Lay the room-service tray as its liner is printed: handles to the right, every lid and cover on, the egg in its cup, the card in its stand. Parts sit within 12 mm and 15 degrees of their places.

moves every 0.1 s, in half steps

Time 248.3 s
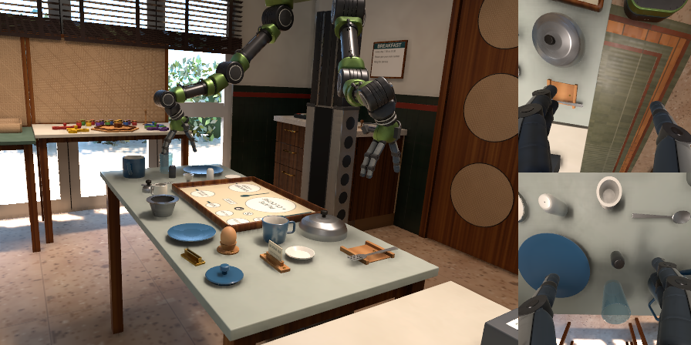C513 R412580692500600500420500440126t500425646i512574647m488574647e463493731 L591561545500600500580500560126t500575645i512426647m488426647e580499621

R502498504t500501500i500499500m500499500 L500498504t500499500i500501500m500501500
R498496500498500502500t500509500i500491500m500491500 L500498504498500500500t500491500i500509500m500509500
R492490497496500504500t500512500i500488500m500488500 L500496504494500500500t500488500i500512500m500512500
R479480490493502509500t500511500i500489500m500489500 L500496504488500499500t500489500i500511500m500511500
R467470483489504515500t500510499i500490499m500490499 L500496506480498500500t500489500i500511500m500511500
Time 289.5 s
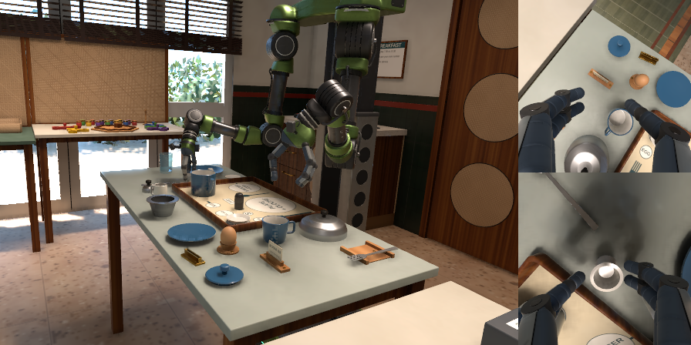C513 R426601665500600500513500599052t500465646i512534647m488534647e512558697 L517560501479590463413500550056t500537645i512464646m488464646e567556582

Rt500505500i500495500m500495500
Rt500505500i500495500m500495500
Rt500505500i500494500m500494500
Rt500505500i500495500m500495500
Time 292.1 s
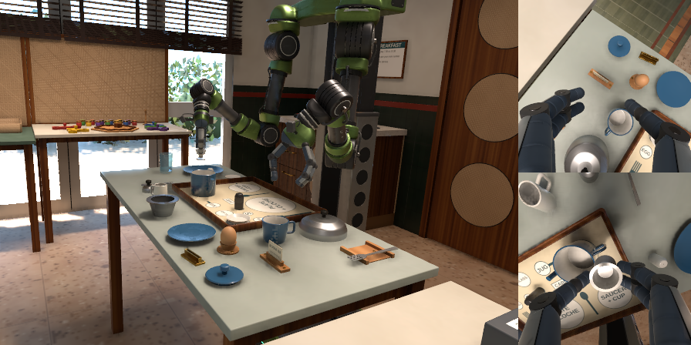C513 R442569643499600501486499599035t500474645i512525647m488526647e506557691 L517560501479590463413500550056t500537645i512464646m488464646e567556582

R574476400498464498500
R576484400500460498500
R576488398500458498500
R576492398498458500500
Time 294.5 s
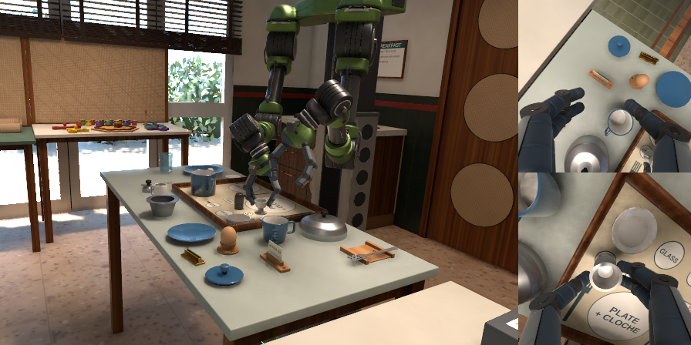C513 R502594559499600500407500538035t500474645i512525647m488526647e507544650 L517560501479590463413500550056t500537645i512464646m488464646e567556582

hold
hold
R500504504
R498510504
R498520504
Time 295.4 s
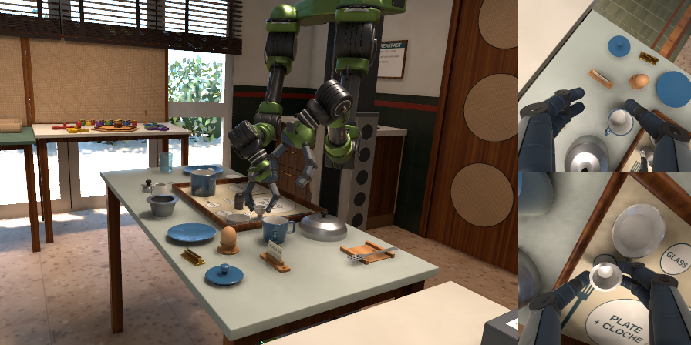C513 R502599559500600499407501538035t500474645i512525647m488526647e507545650 L517560501479590463413500550056t500537645i512464646m488464646e567556582

R500506502t500504500i500496499
Rt500501500i500499500m500499500
Rt500499500i500501500m500501500
Rt500498499i500503500m500503500
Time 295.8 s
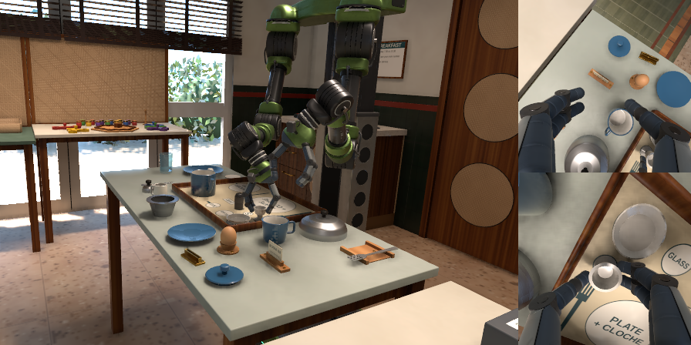C513 R502600559500600499407501538037t500472646i512526647m488526647e507545650 L517560501479590463413500550056t500537645i512464646m488464646e567556582

Rt500497500i500504500m500504500
Rt500496500i500505500m500505500
Rt500495500i500506500m500505500
Ri500504500
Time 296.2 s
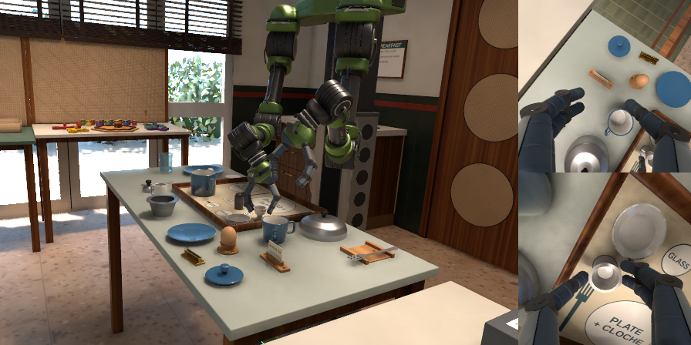C513 R502600559500600499407501538046t500468645i512531647m488531647e507545650 L517560501479590463413500550056t500537645i512464646m488464646e567556582

hold
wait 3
R500490504 L492502503
R500478504 L482506503502500498500
R498456506500502500500 L462514503506500498500
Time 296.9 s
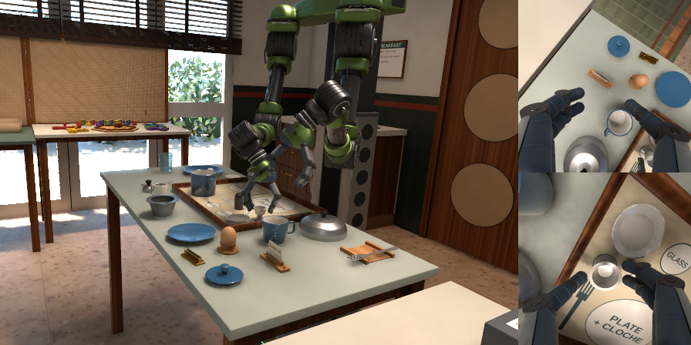C513 R502598559500600499407501538049t500466645i512532647m488533647e507545650 L516560501479591463413500550056t500537645i512464646m488464646e567556582

R493436513500504500500t500496500i500504500m500504500 L442520501510498495500
R480424530500508500500t500495500i500505500 L418528500517500491500
R466422551500512500500t500496500i500504500 L400536500525500486500
R450430574502514500500t500493500i500507500m500507500 L392544500531500482500
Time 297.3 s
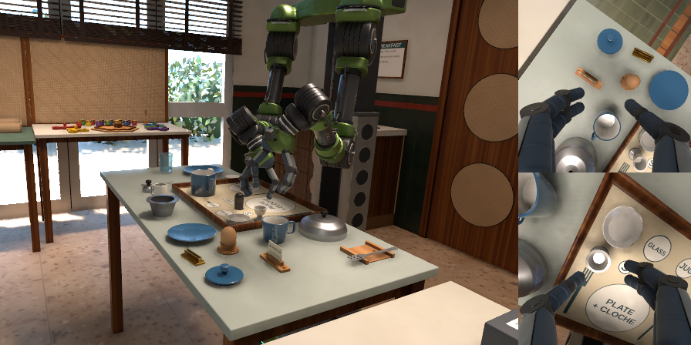C513 R499586563500600499409501542056t500463645i512536647m488536647e506546653 L503566501484595472413500550056t500537645i512464646m488464646e561554575

R437440591502516500500t500496500i500504500m500504500 L392550500534500479500
R430454602502518500500t500491500i500509500m500509500 L402560502533500481500
R428466608500520500500 L416568501529500484500
R428476608500522500500t500495500 L440570503521500488500
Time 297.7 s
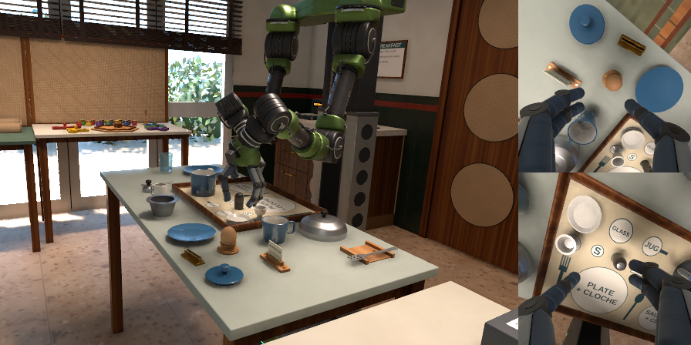C513 R487577580500600499414501551071t500455645i512544647m488543647e504551664 L485577501496600492413501550056t500537645i512464646m488464646e549547565

R426482610502524502500 L462564501513500493500
R426486610502528502500 L482548503508500497500
R424490610502530500500 L494532502
R424494610502532500500 L498514502502500500500
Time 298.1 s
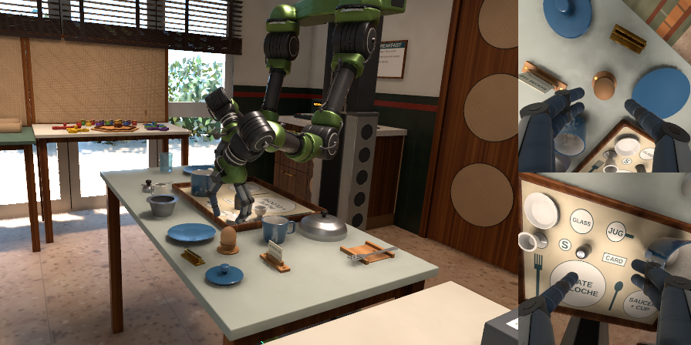C513 R474575599500600499424501565075t500453645i512546647m488545647e504555676 L480586501500600500413500549056t500537645i512464646m488464646e545544562

R424496610502532500500
R426498610502534502500
R424500608502536502500 L502498502
R424500608502538502500
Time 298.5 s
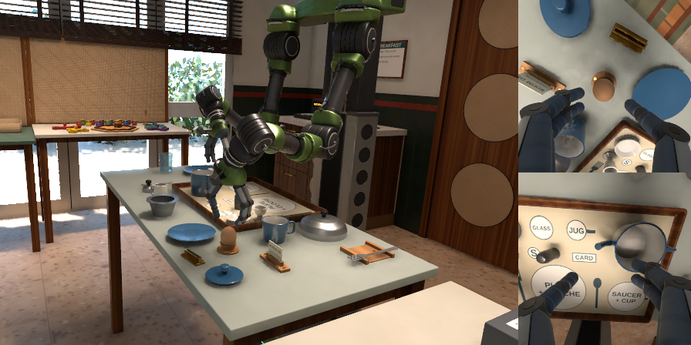C513 R460574618500600499439501579075t500453645i512546647m488546647e506557685 L480587501500600500413500550056t500537645i512464646m488464646e545544561

R424500608500538500500
R424498610500538500500
R424500610502540500500
R424500610502540502500
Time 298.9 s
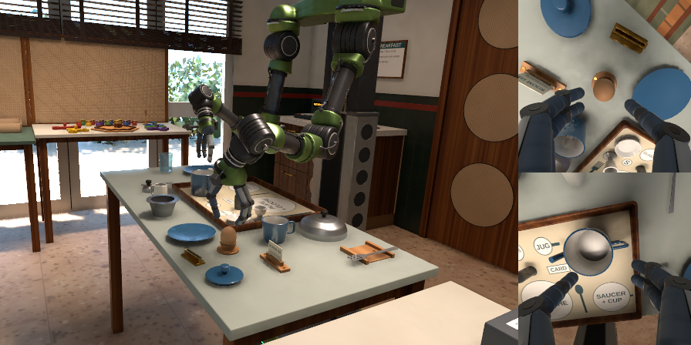C513 R446574637501600499459501591075t500453645i512546647m488546647e506557691 L480587501500600500413500550056t500537645i512464646m488464646e545544561

R424500608502538502500
R424498608502536502500
R424498608502536502500
R424500608502534500500
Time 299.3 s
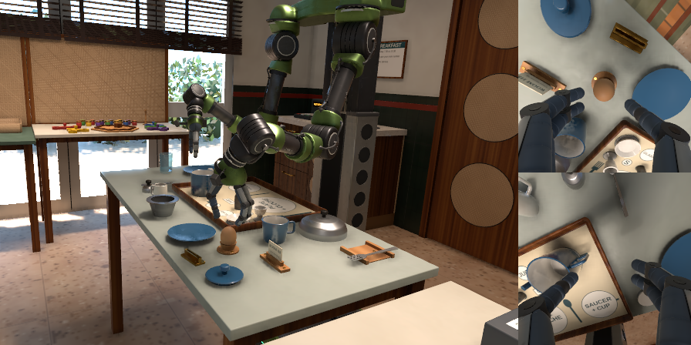C513 R433574656500600500481500598075t500453645i512546647m488546647e504557694 L480587501500600500413500550056t500537645i512464646m488464646e545544561

R424500608502532500500
R424500608502530502500
R424502610502528502500
R426502610500526502500
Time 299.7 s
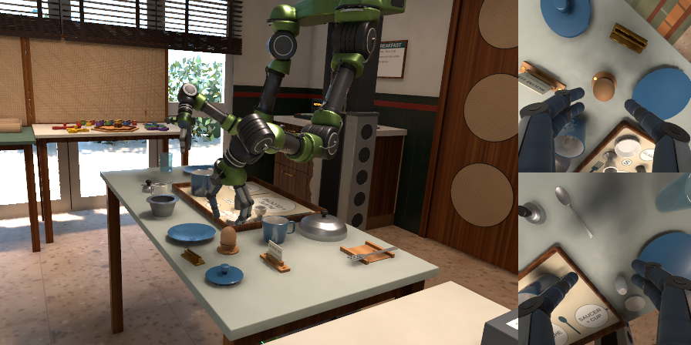C513 R421574673500600500498500600075t500453645i512546647m488546647e497556697 L480587501500600500413500550056t500537645i512464646m488464646e545544561

R426504608500524500500
R426504608502522500500
R424508606502520502500
R426510604502518502500
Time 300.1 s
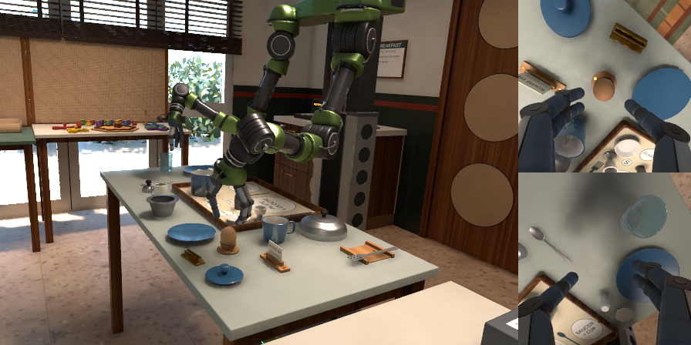C513 R405576694501600500515500599075t500453645i512546647m488546647e487553702 L480587501500600500413500550056t500537645i512464646m488464646e545544562

R432514600500516502500
R444518585500512502500
R455520568502510502500
R473520542
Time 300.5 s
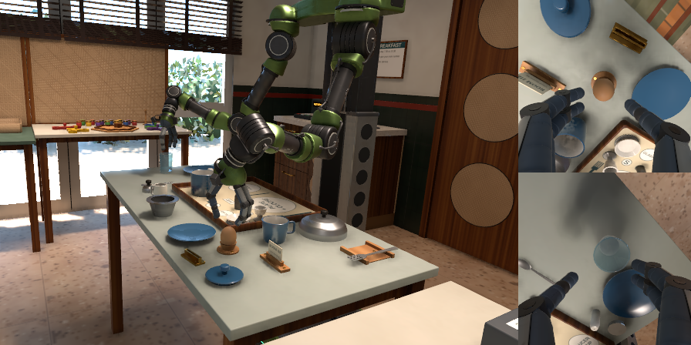C513 R394579710500600500523500597075t500453645i512546647m488546647e478549708 L480587501500600500413500550056t500537645i512464646m488464646e545544562

R486518523502504500500
R495512510
R500504504500502500500
hold
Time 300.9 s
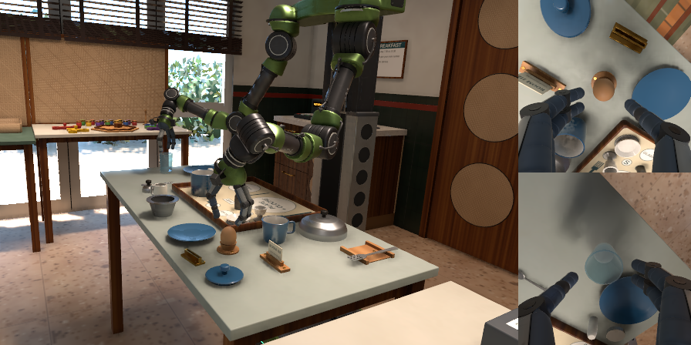C513 R392582713501600500525499597075t500453645i512546647m488546647e477548709 L480587501500600500413500550056t500537645i512464646m488464646e545544562

hold
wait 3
R502498498
hold
hold
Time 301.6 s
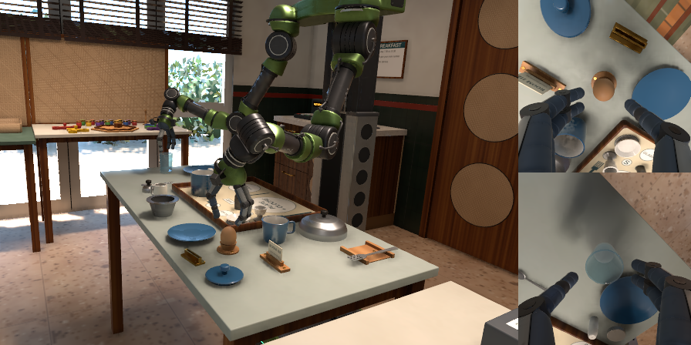C513 R392582713500600500525500597075t500453645i512546647m488546647e477548709 L480587501500600500413500550056t500537645i512464646m488464646e545544562

hold
L502506500
L502516500
L502534500
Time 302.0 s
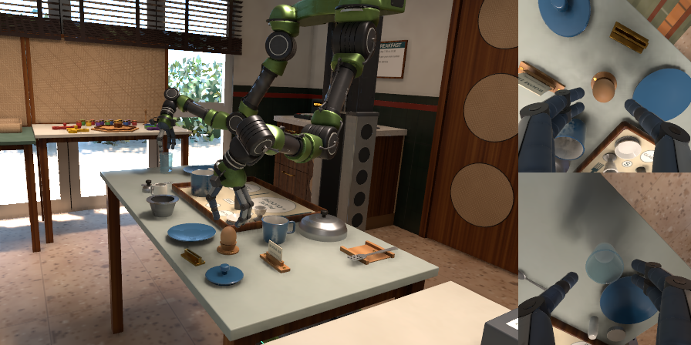C513 R392582713500600500525500597075t500453645i512546647m488546647e477548709 L480589501500600500413500550056t500537645i512464646m488464646e545544562

L502546500
L502550500
L502544500
L502532502
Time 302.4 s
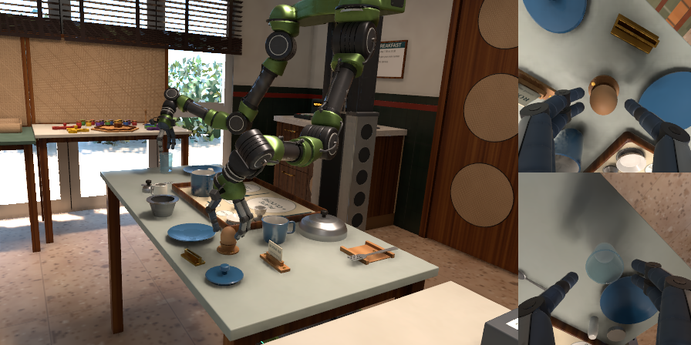C513 R392582713500600500525500597075t500453645i512546647m488546647e477548709 L480597501500600500413500550056t500537645i512464646m488464646e545545562

L502520502
L502510502
hold
hold
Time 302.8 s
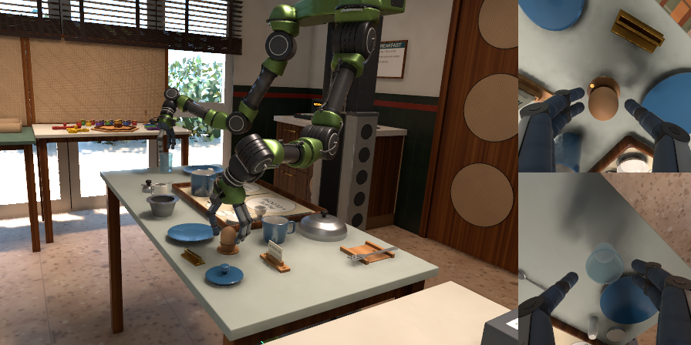C513 R392581713500600500525500597075t500453645i512546647m488546647e477548709 L480600501500600500413500550056t500537645i512464646m488464646e546545562

Lt500496500i500504500m500504500
Lt500495500i500505500m500505500
hold
Lt500495500i500505500m500505500
Lt500496500i500505500m500505500
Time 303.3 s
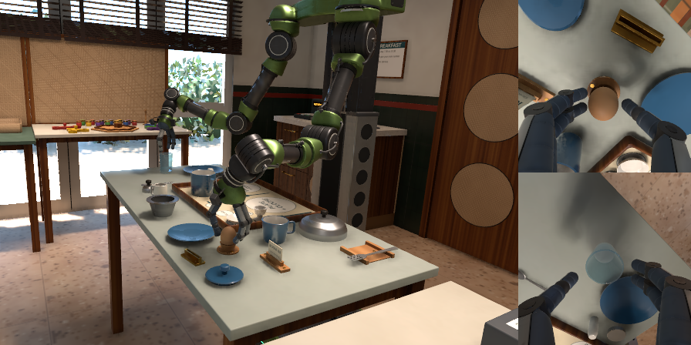C513 R392581713500600500525500597075t500453645i512546647m488546647e477548709 L480600501500600500413500550047t500532645i512468647m488468647e546545562

Lt500496500i500505500m500505500
Lt500496500i500505500m500505500
Lt500496500i500505500m500505500
Lt500496500i500501500m500499500
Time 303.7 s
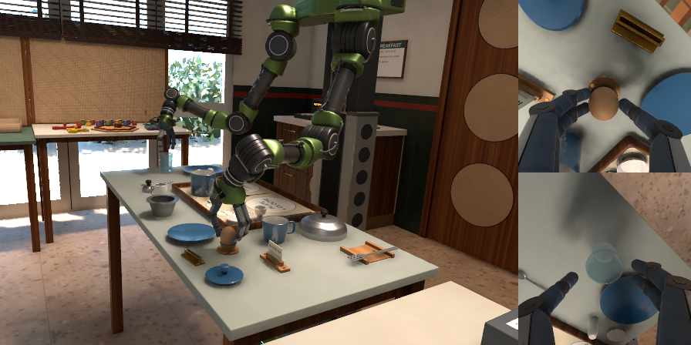C513 R392581713500600500525500597075t500453645i512546647m488546647e477548709 L480599501500600500413500550038t500528645i512473647m488472647e546545562

Lt500499500i500502500m500502500
R502500500 Lt500497499i500503499m500504499
hold
Lt500496499i500505499m500505499
Li500504499
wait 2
L502490500
L502480502
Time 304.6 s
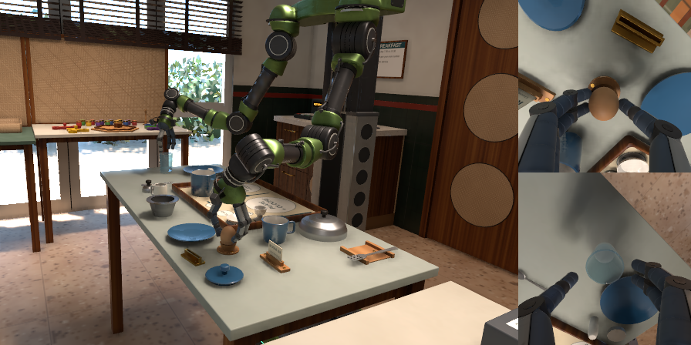C513 R392582713500600500525500597075t500453645i512546647m488546647e477548709 L480599501500600500413500550037t500528645i512474646m488473647e546545562

L505470510
L510464523
L520464549
L528466574
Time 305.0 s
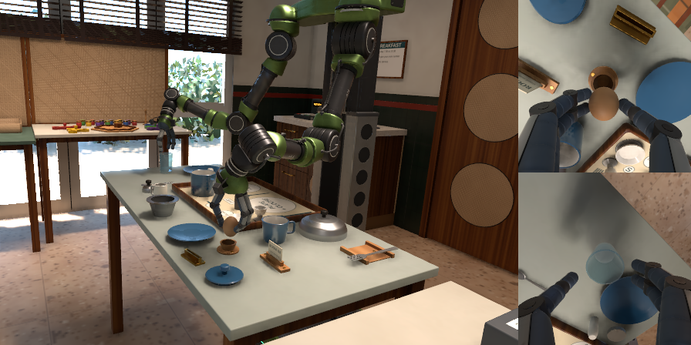C513 R392582713500600500525500597075t500453645i512546647m488546647e477548709 L482593506500600500413500549037t500528645i512474646m488473647e547547565

L538472597
L543476611
L545478615
L545480617
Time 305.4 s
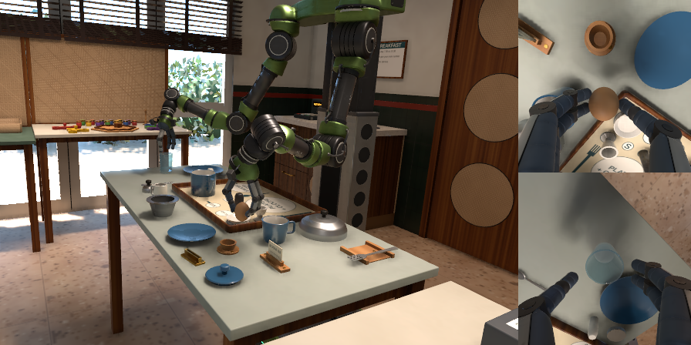C513 R392582713501600500525500597075t500453645i512546647m488546647e477548709 L489589525500600499413500549037t500528645i512474646m488473647e556554580

R502498500 L545482617
L545484619
L545486615
L543488609
